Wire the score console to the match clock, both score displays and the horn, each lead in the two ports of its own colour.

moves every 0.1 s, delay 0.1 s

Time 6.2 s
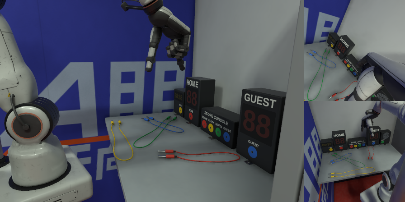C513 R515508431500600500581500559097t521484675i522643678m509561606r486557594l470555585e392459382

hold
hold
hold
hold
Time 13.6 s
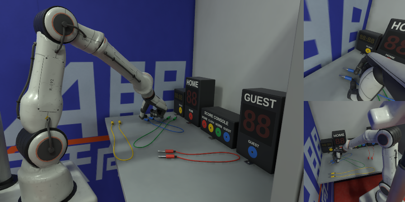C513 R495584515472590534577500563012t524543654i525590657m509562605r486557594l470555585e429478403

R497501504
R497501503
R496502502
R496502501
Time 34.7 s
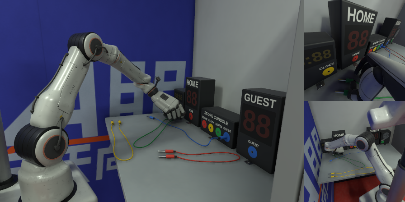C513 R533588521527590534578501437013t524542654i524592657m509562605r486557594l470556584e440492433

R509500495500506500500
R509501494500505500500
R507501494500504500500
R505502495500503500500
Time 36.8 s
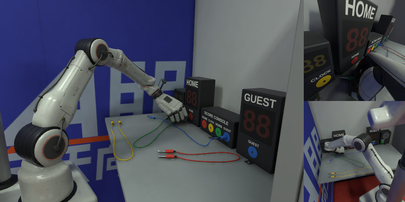C513 R540590518531590531569501428000t524549656i526580658m509562605r486557594l470556584e444496437

R499498499t501506496i501494495m500500495r500500496l501501496
R498495498t501507496i501493496r500500496
R495492495t500508497i501493497m500500495r500500496l501501496
R494490492t500508497m500500496r500500496l501501497
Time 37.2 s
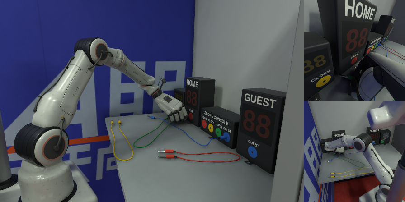C513 R539590518531590531569501428000t525550654i526579656m509562601r486557590l470557581e444496437

R495482491m500500496r500500496l500501497
R497475487500501500500m500500496r500501496l500500497
R497468474500502500500m500500496r500501496l500501497
R495466460501503501500m500500496r499501496l500501497
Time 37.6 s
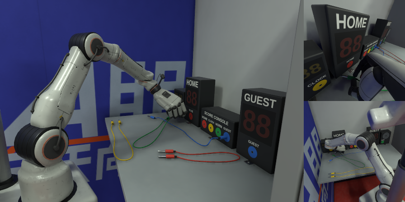C513 R537581513532590531569501427000t525550655i526578656m509562595r486557585l470558576e441492432

R493469450501503501500m500500496r499501497l500501497
R493473446500503501500
R494478444500504501500m500502498r500502498l500501498
R496479442500504501500
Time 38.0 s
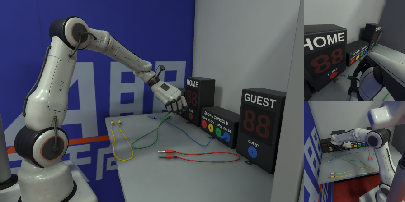C513 R534569492533589531566502425000t525550655i526578656m509562590r486558581l469559573e434483416

R496481441500504501500
R497482441500504501500m500501499r499502499
R498485441499504501500
R500486440499504501500
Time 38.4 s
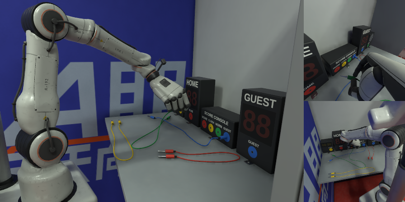C513 R533561467533589531562504421000t525550655i526578656m509564589r486561579l469560572e424477398

R502488441500505501500
R503489439500505501500
R505492439500505501500
R507494440500505501500
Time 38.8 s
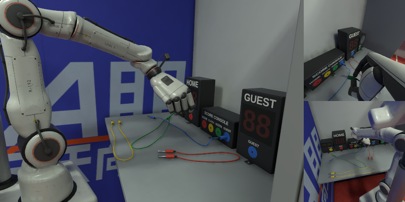C513 R533556441534589530557506418000t525550655i526578656m509565589r485561579l469560572e412476385

R510497441500505501500
R511500441500506501500
R514503440500506501500
R516506441500506501500
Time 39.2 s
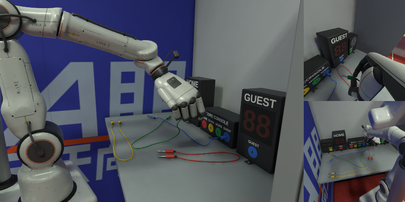C513 R538556416534589530551509415000t525550655i526578656m509565589r485561579l469560572e403477382

R518511442500507501500
R520515445500507500500
R523519447500507500500
R525522449500507501500
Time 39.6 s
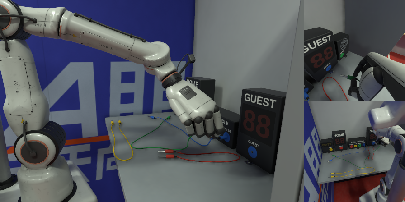C513 R544560394535589529545511411000t525550655i526578656m509565589r485561579l469560572e405477386

R528526453500508501500
R531529457500508500500
R534531463500508500500
R536531470501509500500
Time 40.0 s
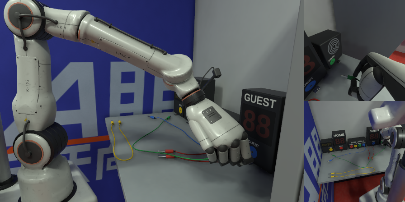C513 R556570374535589527536514408000t525550655i526578656m509565589r485561579l469560572e420476388

R535525482501509500500
R530518493500507500500
R520509500499504499500
R511503502
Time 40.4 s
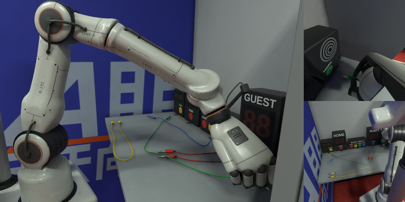C513 R572582365537589525525516405000t525550655i526578656m509565589r485561579l469560572e440480387

R505499502
hold
hold
hold
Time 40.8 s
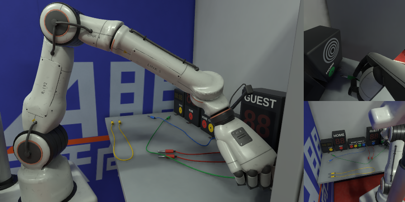C513 R574582366538589524524516404000t525550655i526578656m509565589r485561579l469560572e443481387

R499499500
hold
R499499501
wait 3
R506500502500505501500
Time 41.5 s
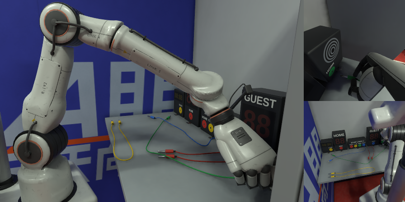C513 R574582366538589524524515404000t525550655i526578656m509565589r485561579l469560572e443481387

R513500505500510502500
R518500507
R517500506500502501500
R513500504
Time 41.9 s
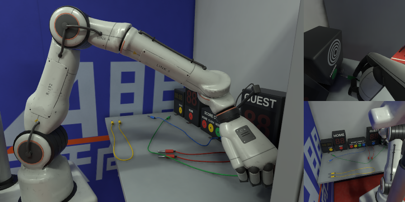C513 R579582368538590521515516402000t525550655i526578656m509565589r485561579l469560572e449483388

R509499503
R506498502500500499500
R505498502
hold
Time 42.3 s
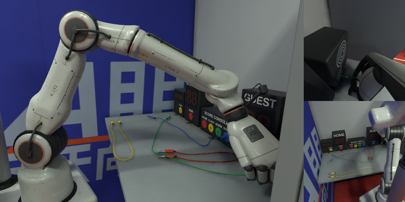C513 R583582369538590521515516402000t525550655i526578656m509565589r485561579l469560572e453485388

hold
R499499500
hold
Rt501510495i502491496m500499501r500500501l501499501
R501499501500500498500t501518491i503484492m500499502r500499502l501499502
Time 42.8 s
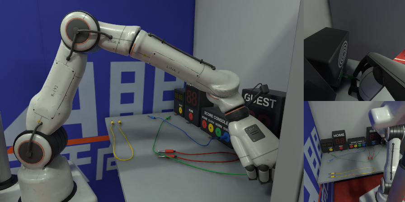C513 R584582369538590521515516402000t525550655i526578656m509565589r485561579l469560572e454485388

R503500501501500497500t503525486i505478486r500500501
R503500502501501497500i505478486l501500500
R502500501501501497500t503527485i505477486m500500499r500501498l500500499
R503499501500500497500
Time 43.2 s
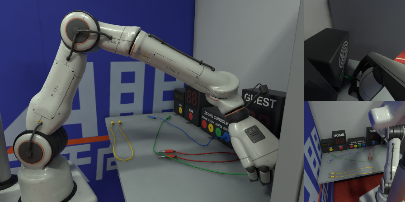C513 R586583370541589521515516402000t525551655i526578656m509563590r486561581l469559573e454485389

R504499501500500496500
R505499502501501496500
R506498503501501495500
R507498503501501495500
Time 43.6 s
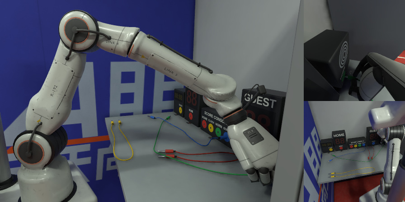C513 R587583370545587521515516403000t524551655i526578657m509563589r486561580l469559572e453485389

R508497503501501496500
R510497505501500497500
R511498505
R512498505500500499500
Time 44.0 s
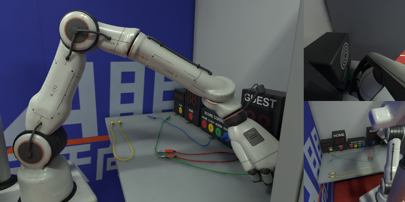C513 R589582371550583522515517403000t523552655i526578657m509563589r486561580l469559572e454485389

R513498505
R511498505t506525486i506475484l501501500
R512498505
R511499505
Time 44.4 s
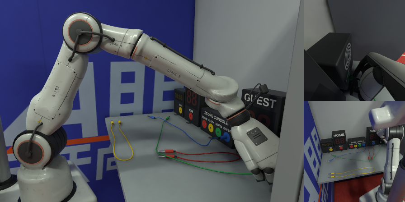C513 R592582372551583522514517403000t520552654i526579657m509563589r486561580l469559572e456486389

R511499505
hold
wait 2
R506499504
R502499502
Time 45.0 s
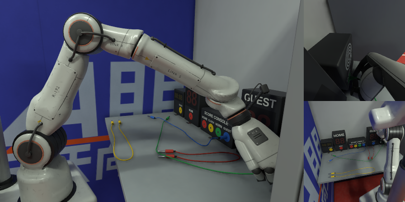C513 R592582372551583522514517403000t519552653i526579657m509563589r486561580l469560572e456486389

R499500501
R497500501
R497499501
hold
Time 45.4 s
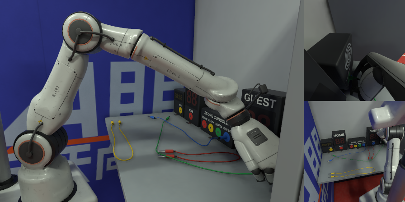C513 R592582372551583523515517403000t520552654i526578657m509563589r486561580l469560572e455486389

R498499501
hold
Rt505519490i504481488
R499499501t502507497i502493496
Rt500499500i500501500
hold
R498498500t500498500i499502500
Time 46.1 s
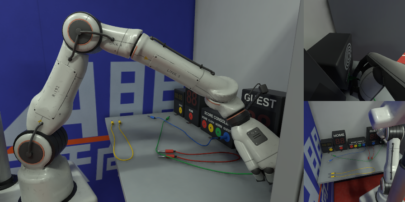C513 R592582372551583522515517403000t520552654i527579658m509563589r486561580l469560572e455486389

R495496499t500497500i499502500
R491492499t501494500i499506499m500499502r500499502l500499502
R484484500499495500500t502489500i499513498m500499508r500500505l500500504
R476479504498490500500t503490500i499512499m500499508r500499506l500498505
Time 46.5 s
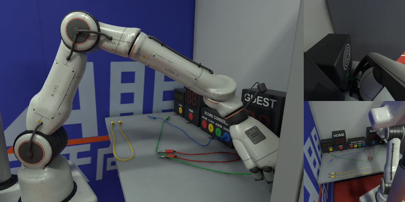C513 R591581372551583522515517403002t520549654i525582658m509563589r486561580l469560572e453485389

R466475517498486501500t502495500i499507500m500500509r500495506l501497508
R459475531498483501500m500500508r500496506
R457478543498482501500t501500500m500500506r500499506l501500502
R458483549499483501500i500499500m500500504r500501505l501500502
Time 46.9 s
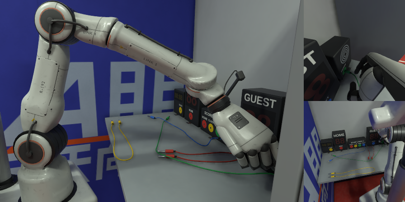C513 R576571379546584529534514407018t523539654i524595657m509562602r486556588l469556581e436479389

R460487554499483501500r500500503
R462491556499484501500r500500502
R464493558499484501500l500499502
R465495560499484501500
